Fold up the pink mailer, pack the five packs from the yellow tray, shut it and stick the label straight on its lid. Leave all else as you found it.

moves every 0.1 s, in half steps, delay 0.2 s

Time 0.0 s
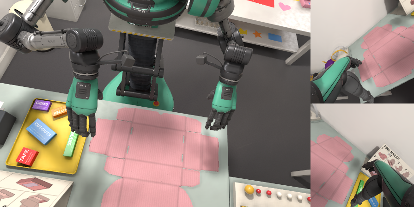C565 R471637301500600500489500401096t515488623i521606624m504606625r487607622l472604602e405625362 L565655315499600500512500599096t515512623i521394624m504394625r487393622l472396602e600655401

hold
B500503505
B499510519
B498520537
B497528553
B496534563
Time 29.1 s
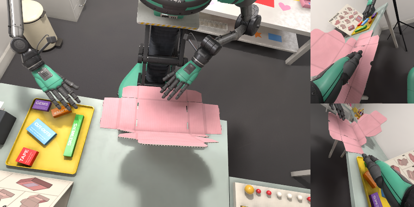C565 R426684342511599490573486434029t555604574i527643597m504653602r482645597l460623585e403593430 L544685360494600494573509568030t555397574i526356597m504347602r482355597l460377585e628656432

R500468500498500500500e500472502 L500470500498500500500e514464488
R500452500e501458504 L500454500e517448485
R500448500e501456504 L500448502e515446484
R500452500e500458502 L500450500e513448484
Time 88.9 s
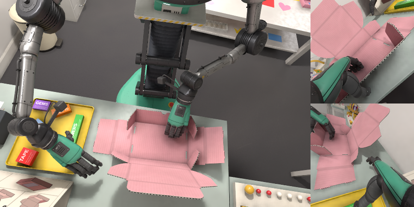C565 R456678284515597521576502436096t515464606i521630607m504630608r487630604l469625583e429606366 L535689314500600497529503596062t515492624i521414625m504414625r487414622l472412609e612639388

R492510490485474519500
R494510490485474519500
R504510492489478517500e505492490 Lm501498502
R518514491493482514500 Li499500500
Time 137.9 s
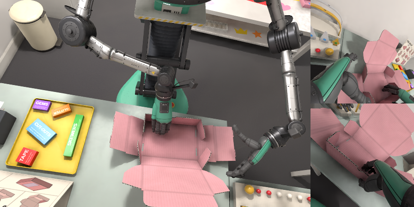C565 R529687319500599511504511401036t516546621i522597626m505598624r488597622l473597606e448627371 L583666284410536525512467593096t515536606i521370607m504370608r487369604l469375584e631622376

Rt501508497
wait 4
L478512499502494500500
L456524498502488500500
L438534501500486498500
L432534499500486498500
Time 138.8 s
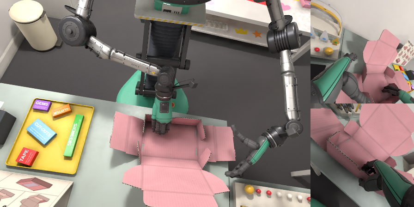C565 R529687319500599511504511401036t516546622i522597626m505598624r488597622l473597606e448627371 L580667284410536523510466594096t515536606i521370607m504370608r487369604l469375584e631622377

L432528501
L434522503500496500500
L438516505e490508498
L442514509
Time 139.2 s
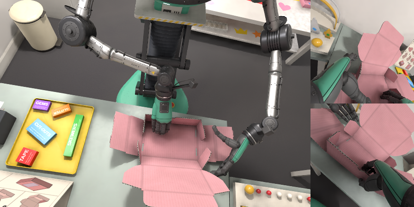C565 R529687319500599511504511401036t516546622i522597626m505598624r488597622l473597606e448627371 L567673284408537516503466594096t515536606i521370607m504370608r487369604l469375584e628626379

L459510520
L476506531498500500500
L490504537496500500500
L494504536494500500500i501501501
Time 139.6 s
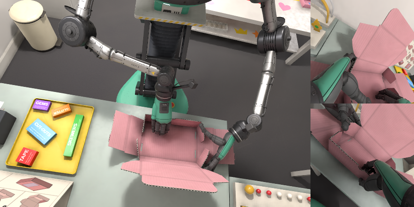C565 R529687318500599511504511401035t516548621i522597626m504599624r488597622l473597606e448627371 L557676288408537515502466594096t515536606i520370606m504370608r487369604l469375584e626628380

L494506532492502500500i501502502
L493508528492502500500
L491508526492502500500i501503502
L489508525492502500500i501504503m500504502r501504503
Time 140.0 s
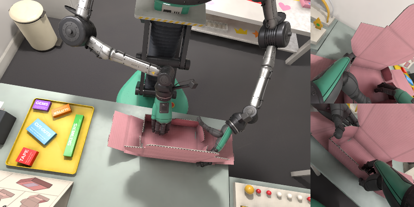C565 R529687319500599511504511401035t516548621i522597626m503599624r488597622l473597606e448627371 L556676294408538513502472596096t515536606i521368605m504367607r487367602l469375584e629628387

L491506518
Li502505504m500505503r501505504
Lm500506503r501506504
L490504504i502506505r501506505
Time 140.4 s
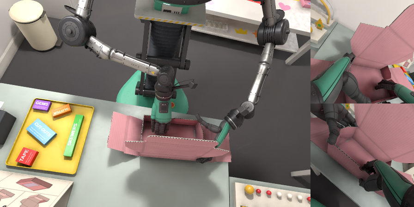C565 R528687319500599511503511401036t514546622i522597626m503597625r488597622l473597606e448627371 L556677297408538510501477597096t515536606i520368605m504367606r487366602l469375584e630629391

Lm499507503r501507505
L488502497i502506505
L486502491m499507503r500507505
L480502493i501506504m499506503
L474504499500504502500i501504503
L478504507498504502500
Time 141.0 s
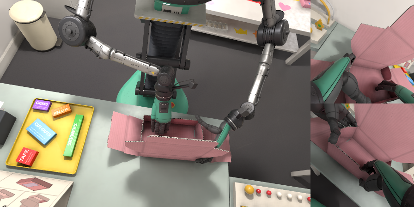C565 R528687319499599511503511401036t514546622i522597625m502597625r488597622l473597606e448627371 L556677296408538509500477597096t515536606i521371608m504370608r487369604l469375584e629630390

L485506515496506500500i502503502m500503502r501506503
L489508517496506500500m500503502
L489508515494506502500m500503502
L487508511494506502500i502504503
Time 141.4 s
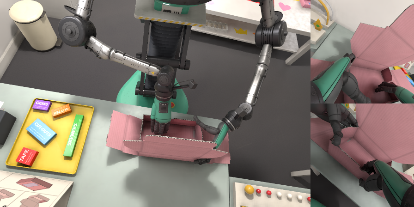C565 R528687319499599511503511401036t514546622i522597626m501596625r488597622l473597606e448627371 L555677296408538508500479598096t515536606i521370607m504371608r487369604l469375584e628631391

L486508509494506502500
L486510509494506502500m500503502
L486510509494506500500m500502502
L488510509494506500500r501506504
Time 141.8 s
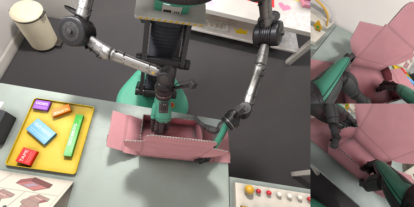C565 R528687319499599511503511401036t514546622i522597626m501596625r488597622l473597606e448627371 L555678296408538506500484599096t515536606i521370606m504371609r487369604l469375584e627632393

L488510509494506500500i502506504
L489512511492504500500t497500500m500501500
L489512511492504500500t495499501
L489514511492504500500t493499501
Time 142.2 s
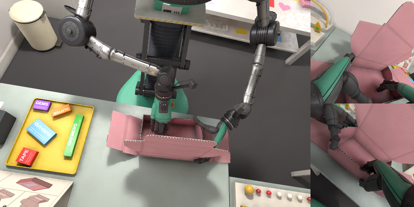C565 R528687319499599511503511401036t514546622i522597626m501596625r488597622l473597606e448627371 L555679296408538505501488599096t519537605i521369606m504371610r487370604l469375584e625634394

L488514509490504500500t491498502i502506505r501504504
Lt490498501m500500499
L488514509
Lt487498501i502507505m500499499r501504502
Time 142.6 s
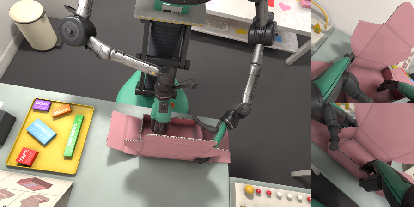C565 R528687319499599511503511401036t514546622i522597626m501596625r488597622l473597606e448627371 L555680297407538504501492600096t523537605i521370606m504371609r487370605l470375584e623635395

Lt486498501
Rt502507497 Lt485498501i502508506m500499500r501503501
Rt501502499m500500501 L490512506t484497501
Rt500499500m500501500 L492512504t483497501
R500516502t500499500i500502500m500502500r500502500l500501499 L494512504t482497501i502508506
R500514502t500498500i500503500m500503500r500503500l500502499 L496512502t480497501r500502501
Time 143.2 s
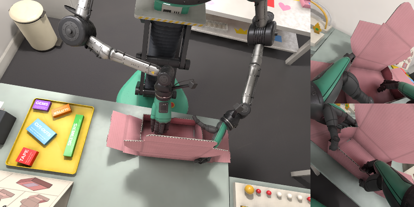C565 R528687319499599511503511401036t514545622i522597626m501596625r488597622l473597606e448627371 L555680296407538504501491600096t523537606i521369606m504370608r488370605l470375584e623635395

R500512502t500498500i501504500m500504500r500504500l500503498 Lt480496501r500501501
R498508500t500491501i501507499m501507501r500506500l499506497 Lr500501500
R498502500t501477502i501514495m502514499r500510498l499509495 Lt480497500i503507504r501500500
R500490498t501466502i500520491m503521496r500509497l499513492 Lr500500499
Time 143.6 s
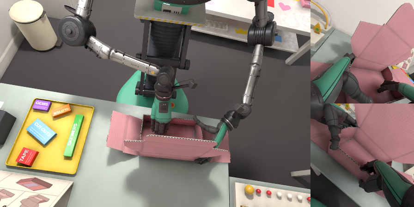C565 R528687319500599512503512401040t514543622i521598626m501597624r487599622l473597606e448627371 L555680296407537504501491600096t522537606i521371608m504370608r488371606l470375584e623635394

R500468496t501466501i500512493m503522494r500510496 Lt480496501i503506504r500499500
R498442496502496500500t500476500i499503498m502509497r500505498l499504497 Li501504503r499499499
R488424497496488500500i500496502m500496501r500501500l500499501 Li500503502r499498499
R480416495492480498500t500495500i500494504m500491504r500497502l500497502e455464490 Li499503502
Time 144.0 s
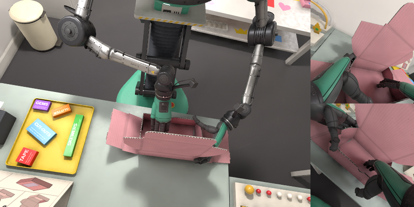C565 R528684319500599514503514401090t515511625i521616619m504617621r487610619l472609599e448626370 L555679296407537504501491600096t520537606i523373609m504370608r488371605l470375584e623635394

R476426495492478498500i500494503m500491504r500496502l500498502
R480444497494480498500i500495503m500493503r500496502l500497502 Li499502502
R490470498i500495502m500495502r500495502l500497502
R498488496500496500500i500496502m500495501r500495501l500497502 Li499502501
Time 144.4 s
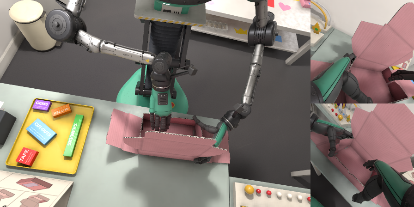C565 R524668318499600509515509401096t514498625i521610622m504611623r487610620l472606601e440620369 L555679296407538505501491600096t520537606i522372608m504370608r487369604l470375584e623635394

R500500498i500496502m500495501r500495500
R500502498i500496501m500495500r500496500l500497502
Ri500495501m500496500r500496500l500497502
Ri500497500m500496500r500496500l500496502 Li500502501
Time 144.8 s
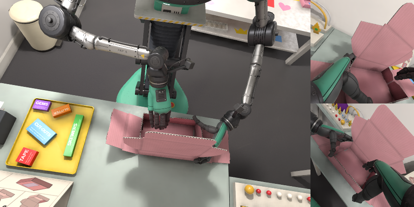C565 R523664318499600507520507402091t515499625i521606624m504605625r487604622l473602603e438618369 L555679296407538505502491600096t520537606i521371608m504370608r487369604l470376584e623635394

Ri500502499m500496500r500496500l500496502 Li500501501
Ri500501499m500495500r500496500
Ri500499499 Li500501501
R500502498i500499498
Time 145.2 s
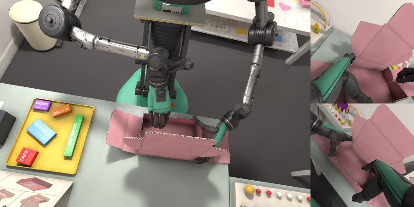C565 R523664318499600507520508402084t515499625i521596627m504599625r487599621l473597606e438618369 L555679296407538505502491600096t520537606i521371607m504370608r487369604l470376584e623635394

hold
hold
Lt500499500i503492494m500505507r497505507l499500500
Ri500501500 Li505493495l499500500
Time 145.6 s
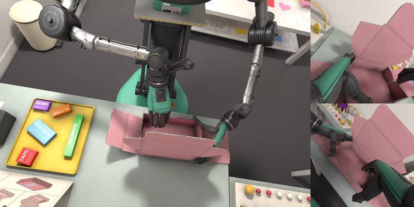C565 R523664318499600507520508402081t515499625i521593626m504596625r488596622l473596606e438618369 L555679296407538505502491600096t520537606i521371607m504370608r487369604l470376584e623635394

L498514502492502500500t499500500i506494496m500506507r498503505l500500499
Li505498500m500506507r498503504
R500500500 Li502501503m500506507r498504505l500499499
Li499503504m500507507r497504505
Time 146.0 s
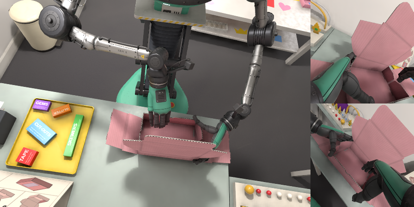C565 R523665318499600508520508402082t515499625i521595625m504596625r488596622l473596606e438618369 L555680296408538505502492600096t526538604i525364603m504372614r485371609l469377585e623636394

hold
Li496500499m499492497r501488490
Li497500498m499488494r503485488
Lm498485491r502486488
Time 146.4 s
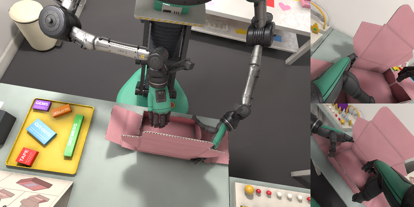C565 R523665318499600507520508402082t515499625i521595625m504596625r488596622l473596606e438618369 L554680296408538505503493600096t527538605i525365606m505375620r483373613l469376585e622636394

Lm499491495r500498498
Li501500501m500496499r499504503
R498500498500498500500t500501500i500497500m500497500r500497500l500498501 Li502500502m501500502r499505504
R484498497500492500500t500507500i500491500m500492500r500491500l500493503 Li502501502m501502502
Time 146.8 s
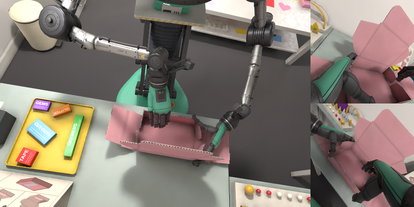C565 R523665318499600507520508402082t515499625i521595625m504596625r488596622l473596606e438618369 L554680297408538505503493600096t527538605i522365604m503359612r485359602l469376584e622636395

R466496494498482500500t500510500i500488500m500488500r500488500l500489503 Li502503503
R443492489498472498500t500510500i500488500m500488500r500488500l500489502 Li501504503
R429490487498464498500t500509500i500488500m500488500r500488500l500488500 Li500503501
R421490486498460498500t500509500i500488500m500488500r500488500l500490499 Li499501499
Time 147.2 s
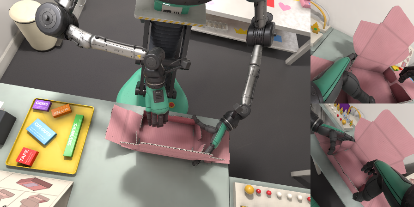C565 R520664318498600507525507404068t515504625i521587625m504588625r488588622l473589609e434617370 L555680297407538505503493600096t527538605i524364605m504360614r484363605l469376584e622636395

R421490486498458498500t500509500i500495500m500495500r500495500l500497500 Li498500498
R421490486498458498500t500509500i500496500m500495500r500496500l500497500e442442537
R419492486498458496500t501508498i500494499m500496499r500498500 Li500500501
R419496488496460494500t500500499i500498500m500498500l500499500 Li501503504
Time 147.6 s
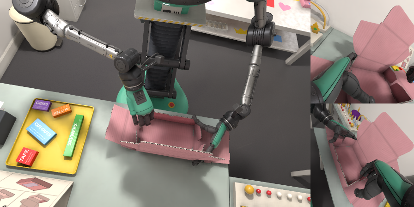C565 R505662315497600505551505414043t515516625i521573625m504574625r488574622l473577609e420608378 L554680297408538505503492600096t527538605i523365604m504360614r484363605l469376584e622636395

R419502490496460490500t500504499i500498500m500499500l500499500 Li501506507
R420506492493460488500t501518496i500492498m500496499 Li502505506
R418508492493462488500t500500501i500501500m499500500
R418510492493462488500t500496501 Li501502501
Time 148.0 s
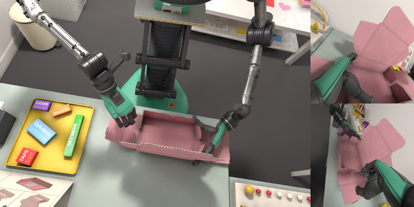C565 R489662313501600501574501432035t515521624i521570625m504572625r488573622l473576609e411597386 L554680297407538505503493600096t527538605i523366605m504360614r484363605l469376584e622636395

R420508492493462486500 Li499499497
R424512494493462486500 Li498494493
R430514495491462484500 Li497495493
R450522500491470480500 Li499500500
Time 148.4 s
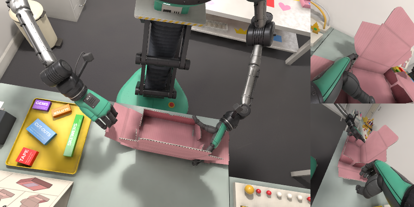C565 R472663312509600497588490454033t515523624i521571625m504571625r488573622l473575609e407594392 L554680297407538505503493600096t527538605i524367607m504360614r484363605l469376584e622636395

R470532505493478474500 Li501503503
R484542509493484472500 Li502505506
R492544508493488470500 Li503507508
R495546510495492470500 Li503508508
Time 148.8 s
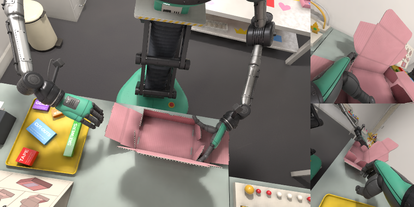C565 R462667312524597495594475475034t515522624i521571625m504572625r488573622l473575609e409598393 L554680297408538505503493600096t527538605i522363602m504360614r484363605l469376584e622636395

R497546510495492472500 Li502508507
R496540508495492476500e525534485 Li500505503
R498528506495494482500 Li498497496
R498516502498496490500
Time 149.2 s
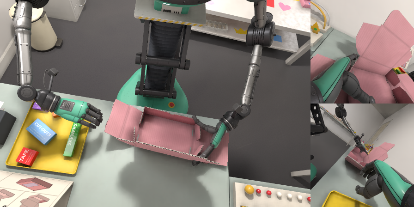C565 R461676314545589492588455483034t515522624i521571625m504572625r488573622l473575609e413608392 L554680297408538505503493600096t527538605i525369609m504360614r484363605l469376584e622636395

R500508502 Li498495495
Li499498498
hold
hold
